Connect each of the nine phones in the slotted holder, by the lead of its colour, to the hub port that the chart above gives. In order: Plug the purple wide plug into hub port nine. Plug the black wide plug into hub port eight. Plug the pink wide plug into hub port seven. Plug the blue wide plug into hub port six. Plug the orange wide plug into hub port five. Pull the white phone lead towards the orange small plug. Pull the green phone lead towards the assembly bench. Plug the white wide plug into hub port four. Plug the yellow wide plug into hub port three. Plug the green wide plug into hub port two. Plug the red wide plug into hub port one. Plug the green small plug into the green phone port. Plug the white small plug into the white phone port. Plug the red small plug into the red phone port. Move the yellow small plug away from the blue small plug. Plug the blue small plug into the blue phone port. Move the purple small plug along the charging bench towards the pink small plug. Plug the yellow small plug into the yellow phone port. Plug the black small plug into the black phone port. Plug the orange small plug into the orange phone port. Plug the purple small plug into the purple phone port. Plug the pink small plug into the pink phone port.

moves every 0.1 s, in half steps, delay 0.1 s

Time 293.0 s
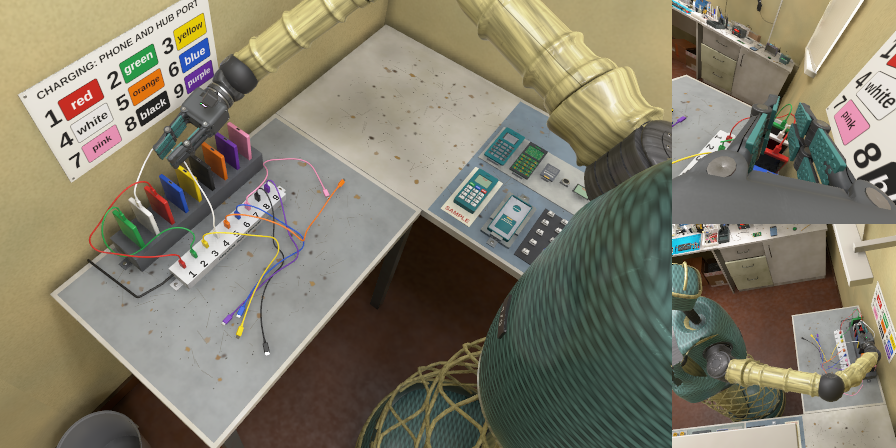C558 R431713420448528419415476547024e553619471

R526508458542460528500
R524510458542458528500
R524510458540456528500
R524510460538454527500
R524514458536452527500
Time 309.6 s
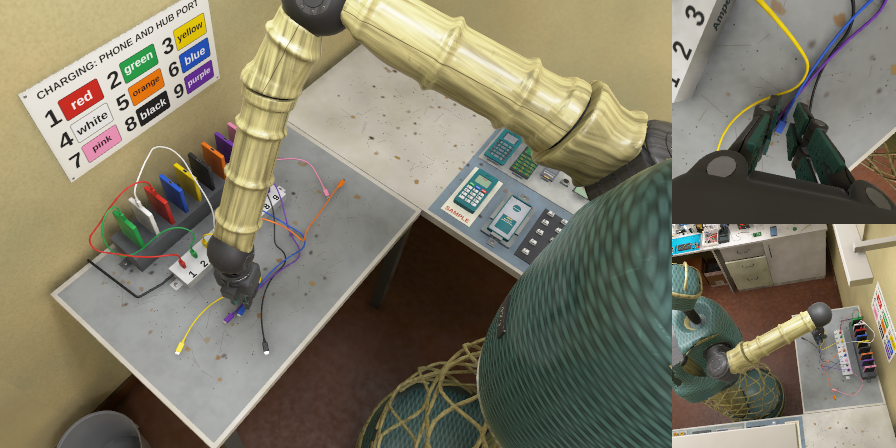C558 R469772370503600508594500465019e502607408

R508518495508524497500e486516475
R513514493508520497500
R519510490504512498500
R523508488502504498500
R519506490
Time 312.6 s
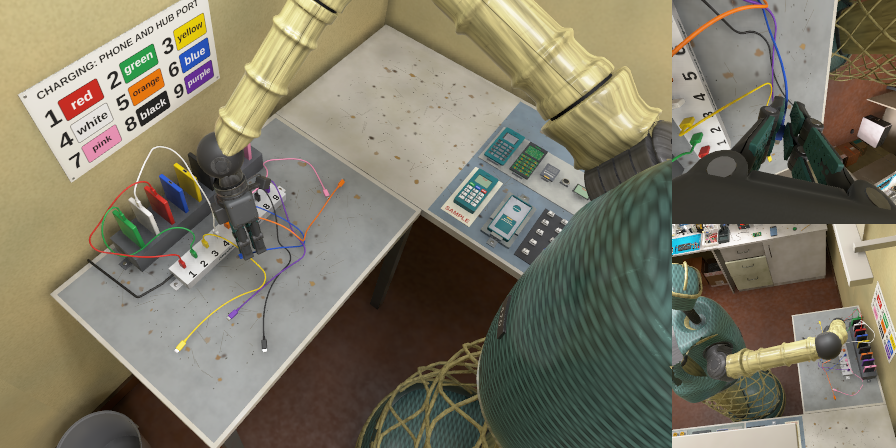C558 R472741388525589461535455418011e531602449

R477464534469544463500
R471466536473542460500
R469470535478542458500
R464472539480544458500
R458474540482546458500
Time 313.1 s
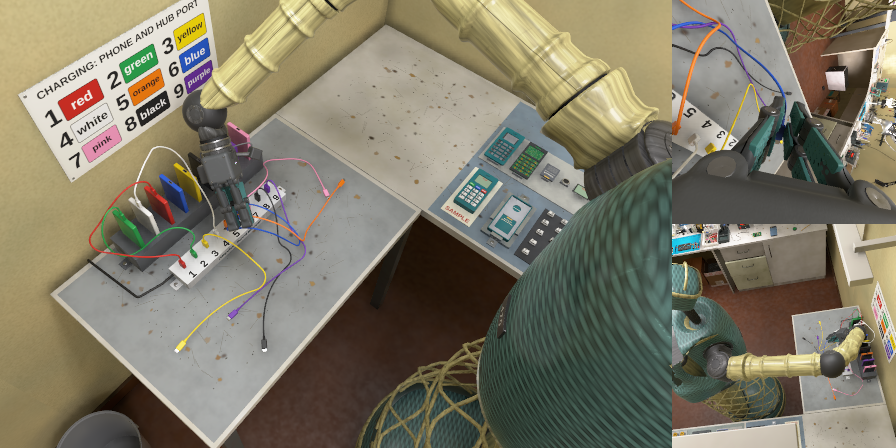C558 R464732398531566431481433428011e536615458

R456480538487546461500
R453486534489550463500e503536510
R453488530491554467500e516528520
R457490530491556471500
R459492529488558475500
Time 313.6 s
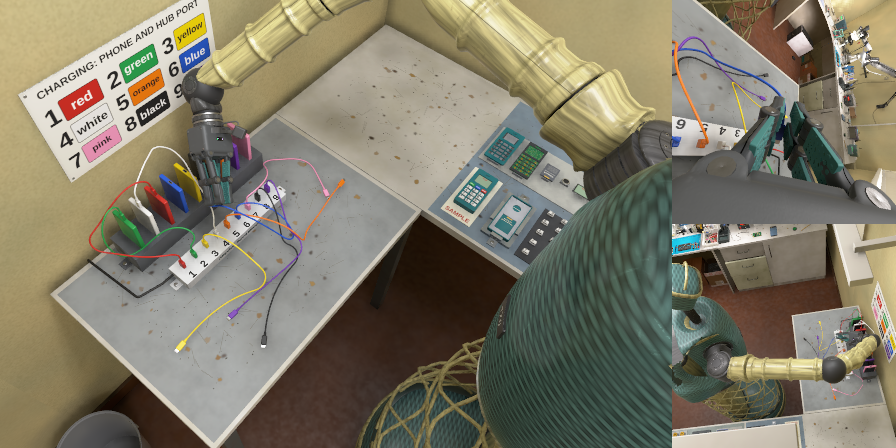C558 R452728408512549414432441457011e538622461

R462496525484558477500
R464496523482558476500
R466496521478556478500
R466496521474556478500
R466498523472556475500
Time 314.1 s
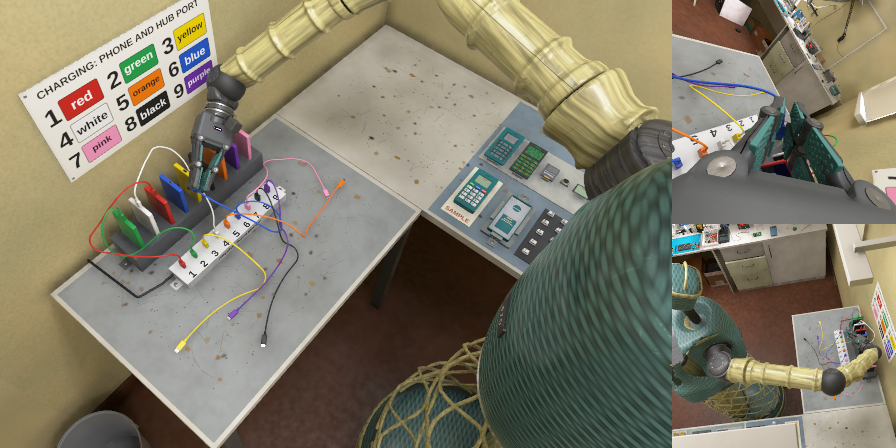C558 R442726415474534410411456509011e548628469

R466498523468552475500
R464498525464548475500
R459500529462546475500
R455506528462540475500
R453518528470528477500
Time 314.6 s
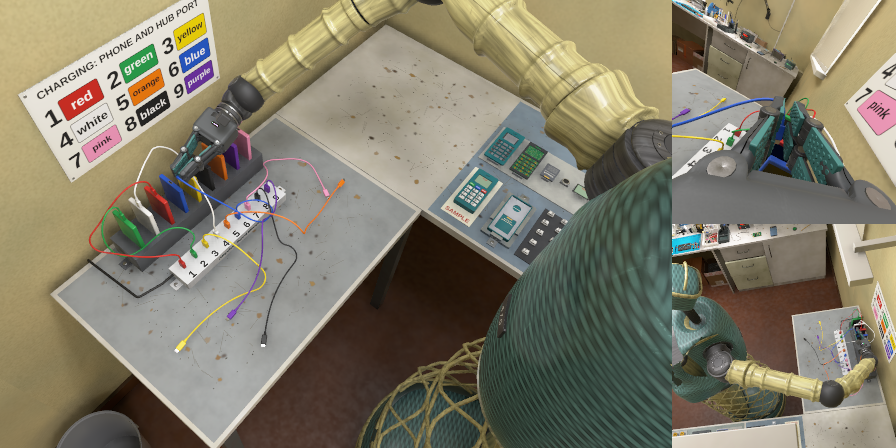C558 R431726422443516419418488556011e555637474

R456530524481516484500
R469532515491506491500
R488528505
R498514500500502500500
R500504496
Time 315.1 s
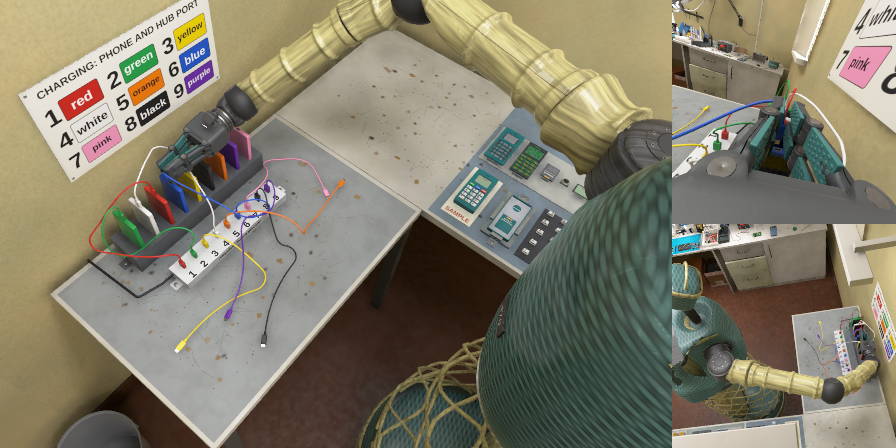C558 R425733427439513422421500562011e550644471

hold
R498500496
hold
hold
hold
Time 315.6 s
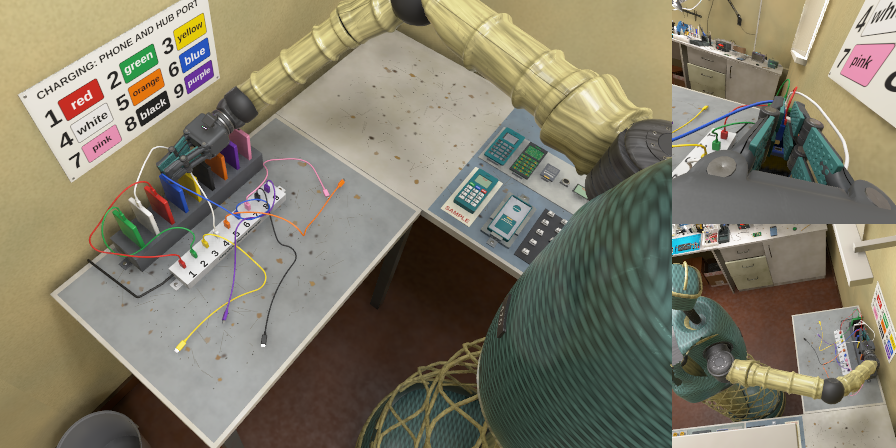C558 R425733426439513422422500562011e550645470

hold
R502498500
hold
hold
R500498498
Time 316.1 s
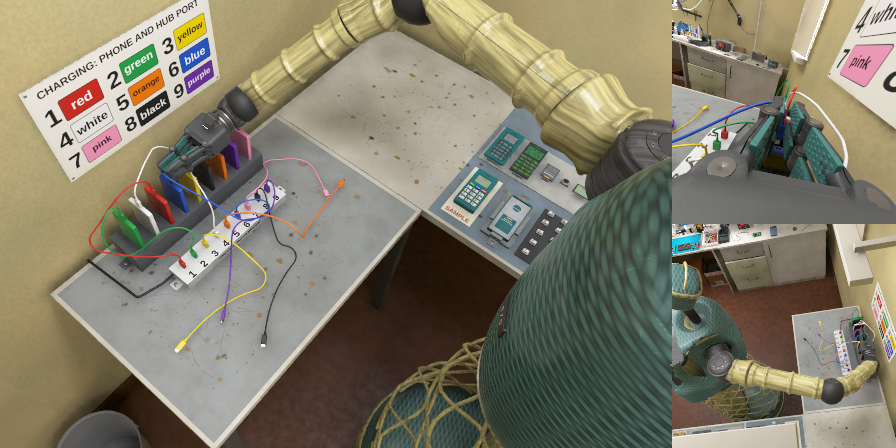C558 R425733426439513422422500562011e550644471

hold
hold
hold
R500500498
hold
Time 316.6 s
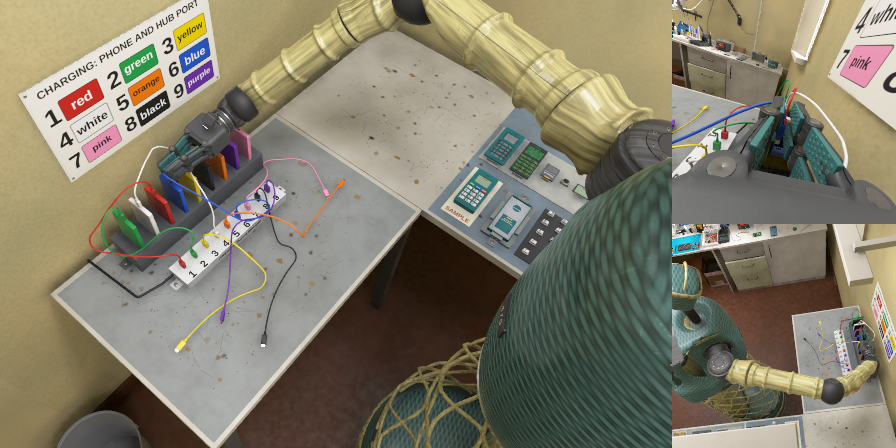C558 R425733426439513422421500562011e550644471

hold
R498498496
hold
R500498498
hold
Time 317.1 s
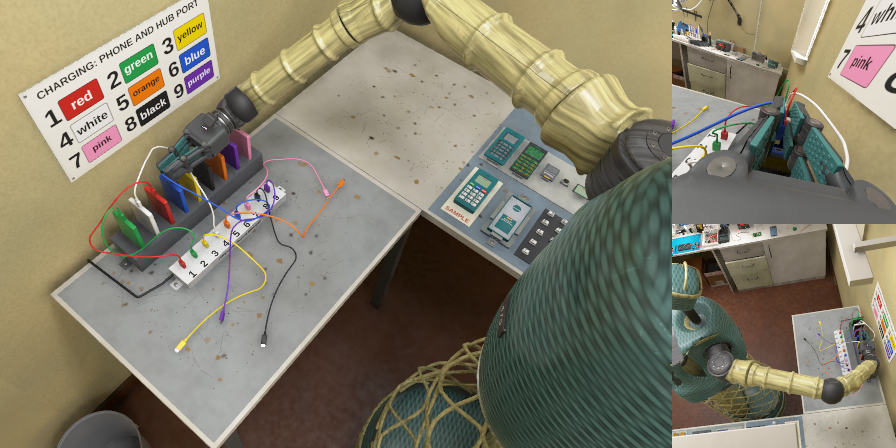C558 R425733426439513422422500562011e550644471

hold
hold
hold
hold
hold
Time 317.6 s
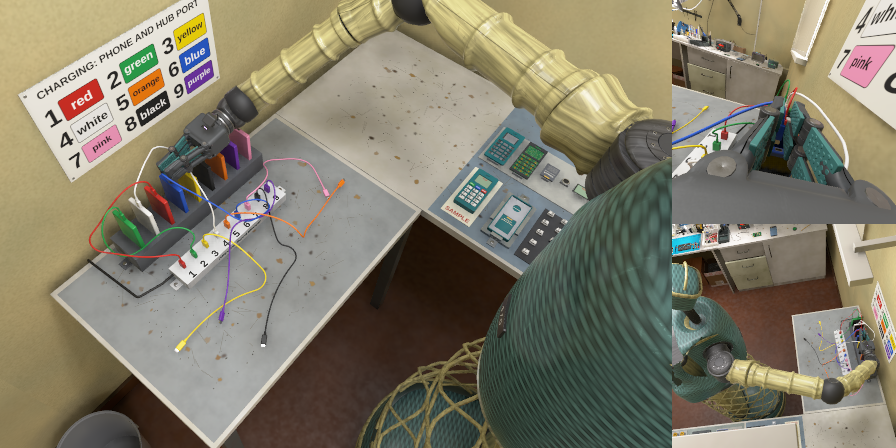C558 R425733426439513422421500562011e550644471

hold
hold
hold
hold
hold
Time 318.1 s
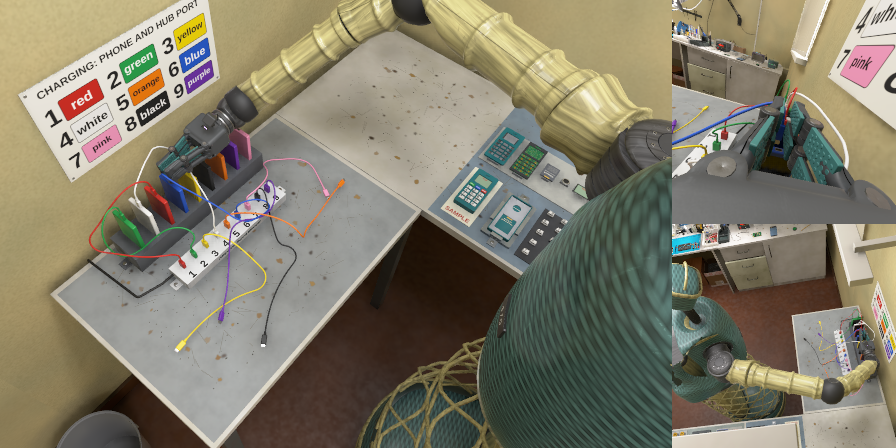C558 R425733426439513422421500562011e550644471

hold
hold
hold
hold
hold
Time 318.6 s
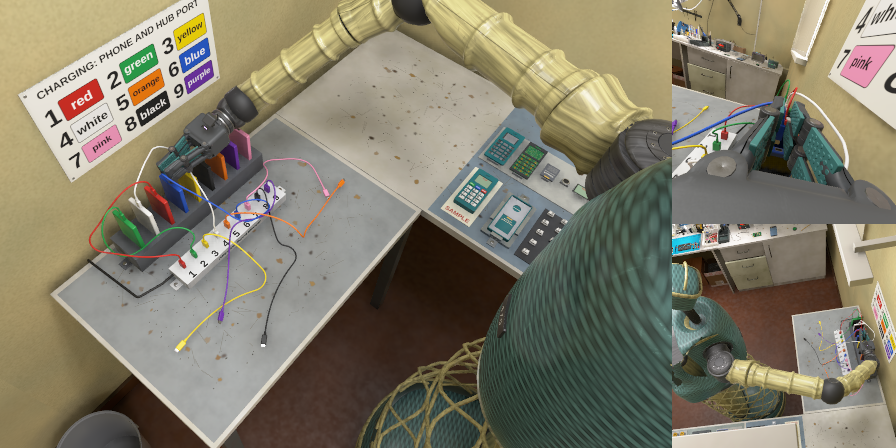C558 R425733426439513422421500562011e550644471

hold
hold
hold
hold
hold
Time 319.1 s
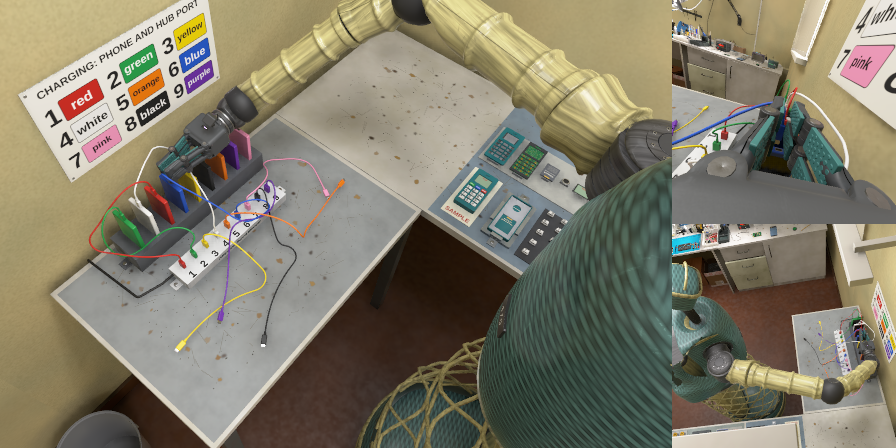C558 R425733426439513422421500562011e550644471

hold
hold
hold
hold
hold
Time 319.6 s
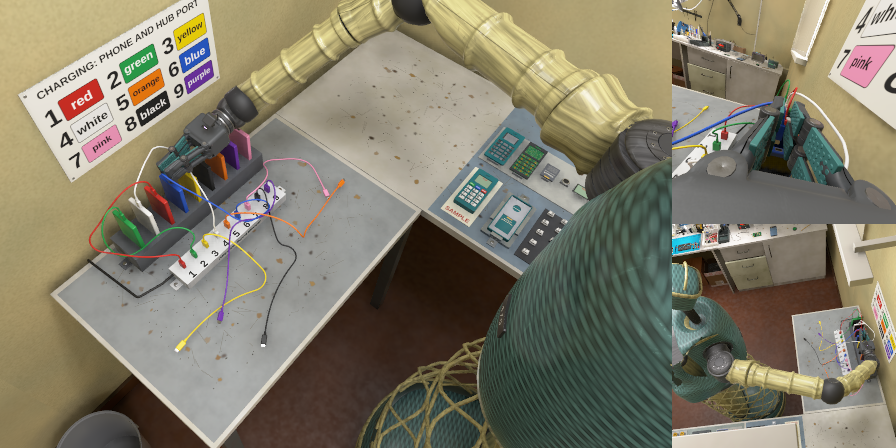C558 R425733426439513422421500562011e550644471

hold
hold
hold
hold
hold
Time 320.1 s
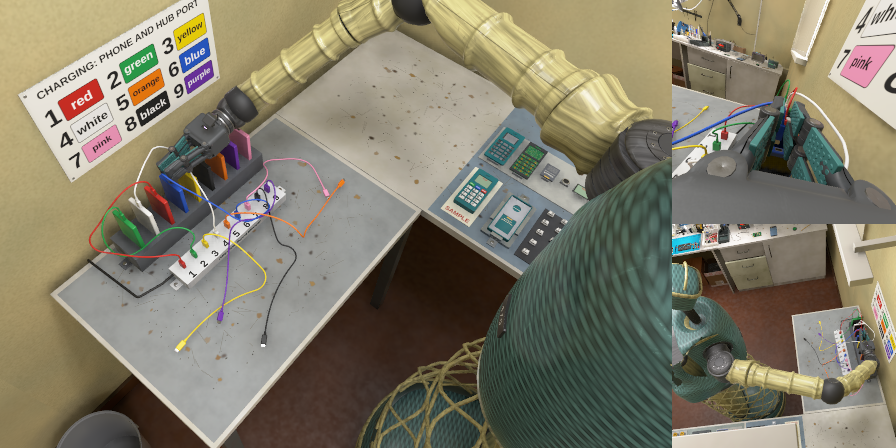C558 R425733426439513422421500562011e550644471

hold
hold
hold
hold
hold
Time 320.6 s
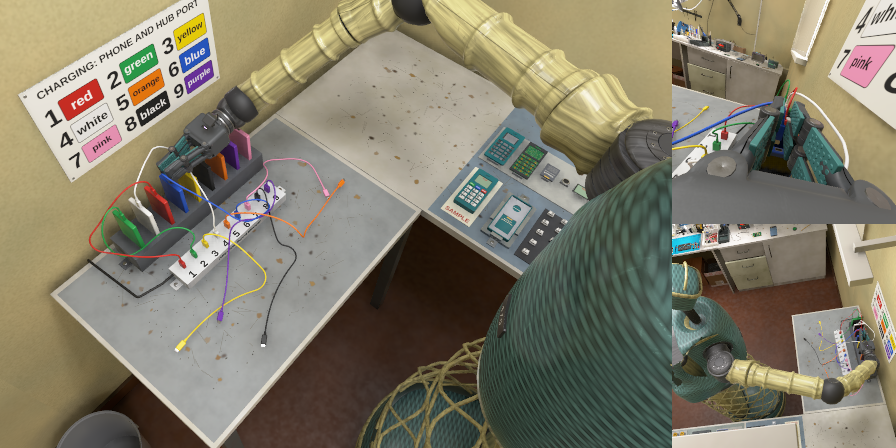C558 R425733426439513422421500562011e550644471

hold
hold
hold
hold
R497504506500500500507
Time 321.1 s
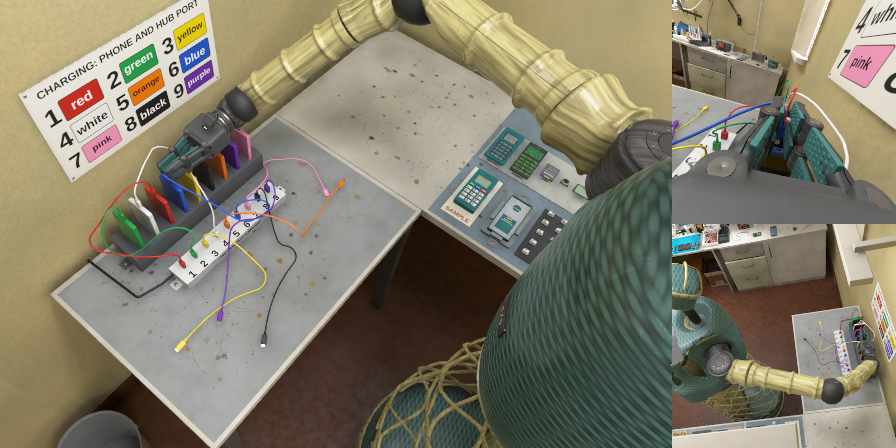C558 R425733426439513422421500562011e550644471

R495510512
R495510508
R496508500
R497506494
R498506496
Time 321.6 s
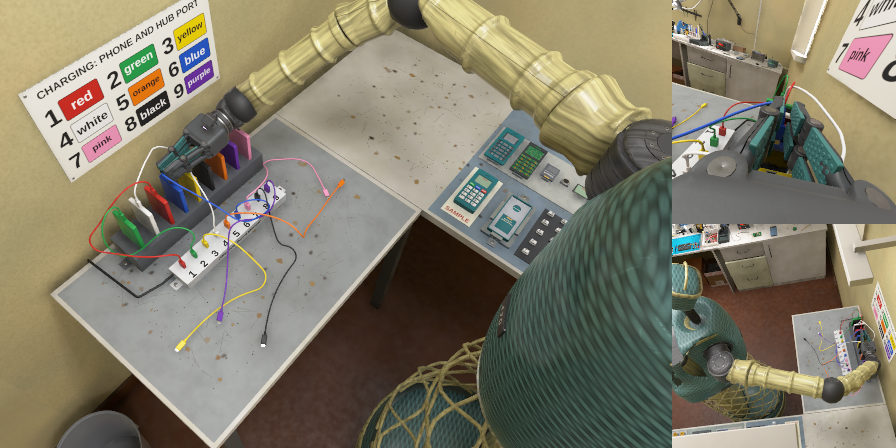C558 R424735427439513422421500562011e548647469

R498508496
R498508498
R504508504504500496500
R507506509507500493500
R507506509509500493500
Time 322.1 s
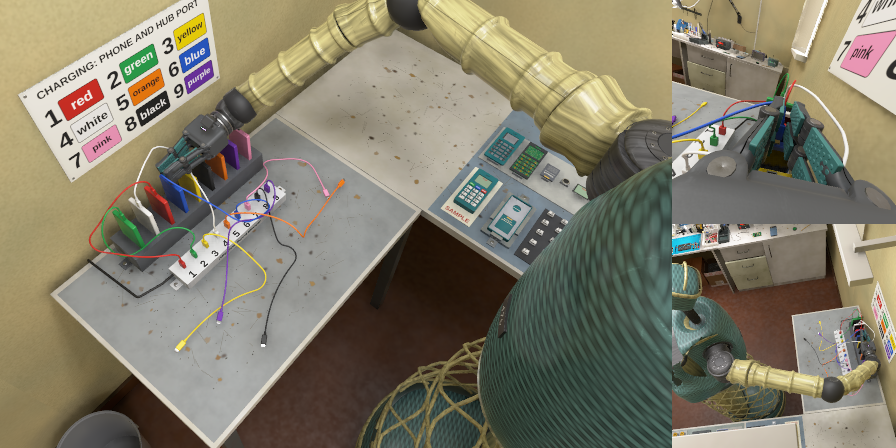C558 R424736428439516422421500562011e548645469

R507506507508500495500
R509506509
hold
R507506509502500496500
hold
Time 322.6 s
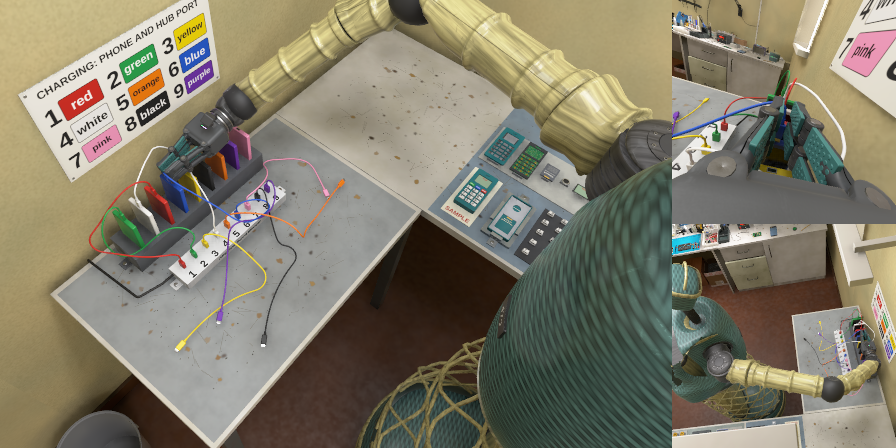C558 R424735428439518423421500562012e548644470

hold
hold
hold
hold
hold
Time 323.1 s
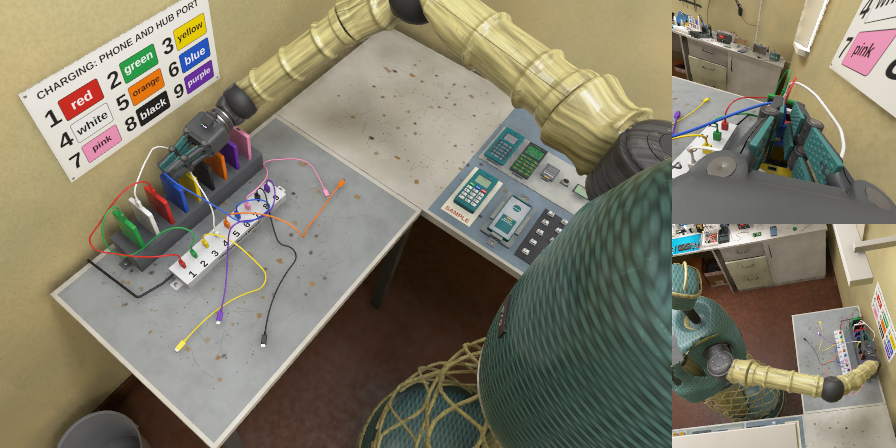C558 R424735428439519423421500562011e548643470

hold
R504506502502500496490
hold
R502508500502500498500
hold
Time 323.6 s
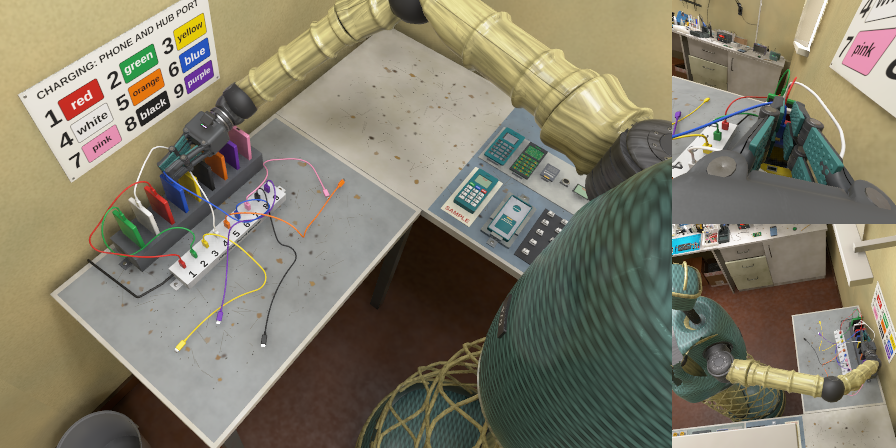C558 R424735428439519423421500562011e548643470

R502508500
R502512500
R502518500
R502522500
R502526500
R502526500
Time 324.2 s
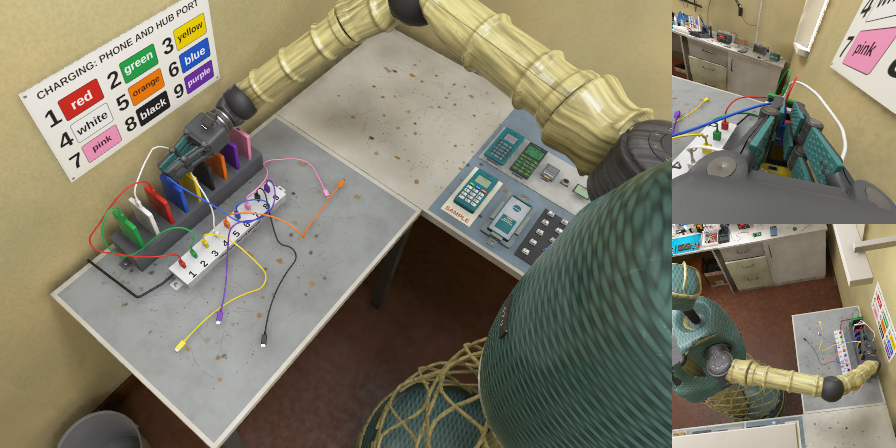C558 R424737428439518423421500562011e548645469

hold
R502512502
R502508500
R502506500
hold
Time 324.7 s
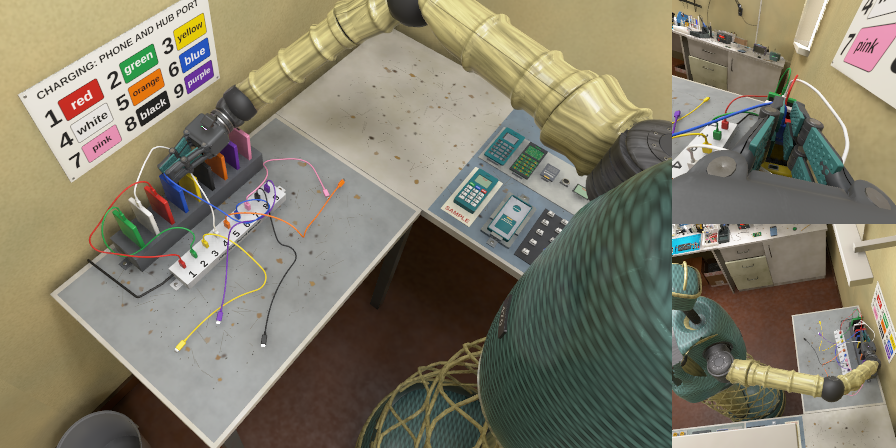C558 R424737428440519423421500562011e548644469

R502506502
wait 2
R502510502
R502516502
R502520502
R502522502
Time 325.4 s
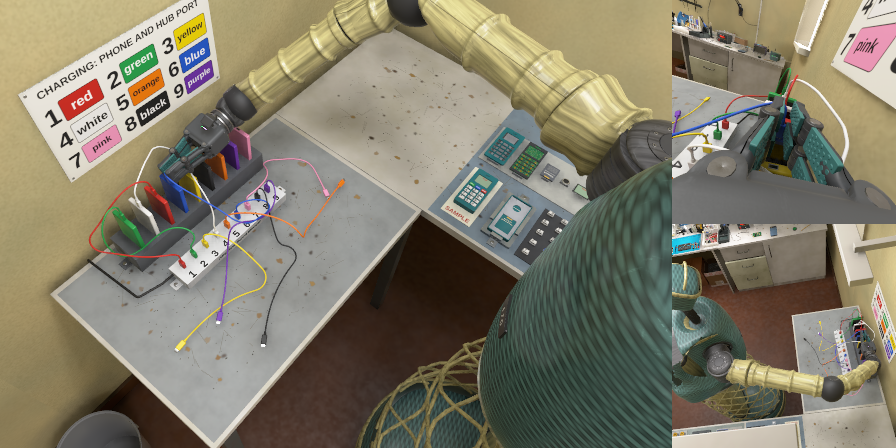C558 R424737428440518422421500561011e547645469

hold
hold
R502514500
R502508500
R502506500
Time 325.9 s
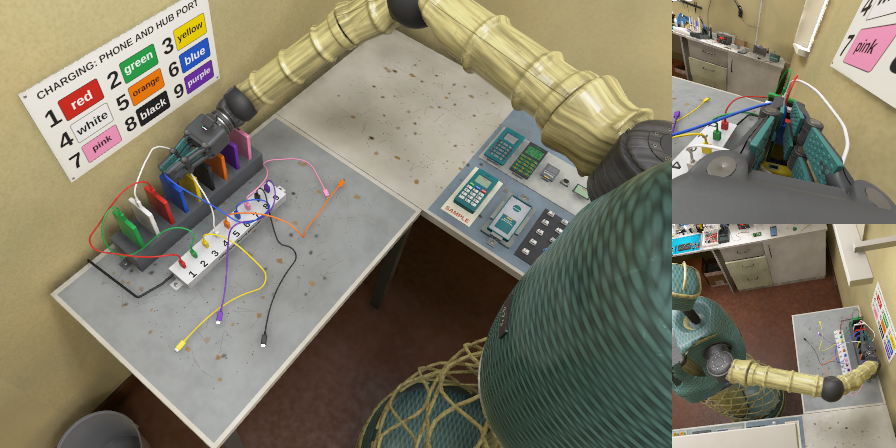C558 R424737428439518423421500562011e548644469

hold
R502506500
hold
R502506500502500498513
hold
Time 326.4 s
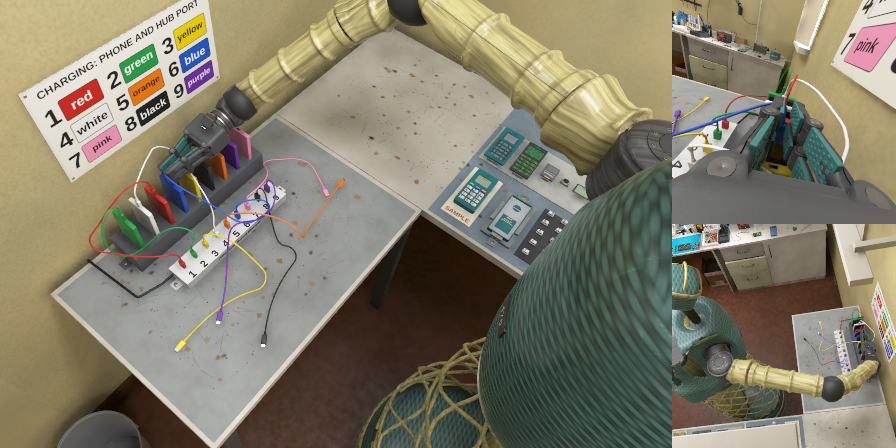C558 R424737428440519423421500562012e548644469

R502504502
R500498500
hold
R508498505
R515492517
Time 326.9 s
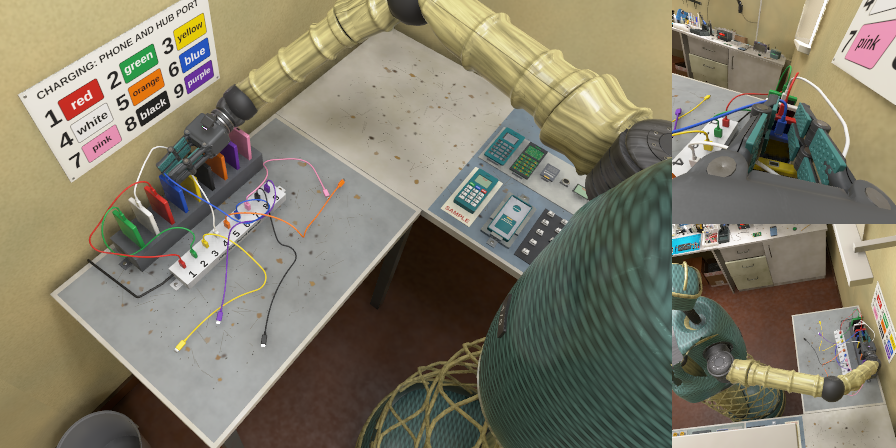C558 R425737429440520423421500562024e548643470

R523472530
R527450535
R524416526
R522396506502498500500
R532396479509494507500
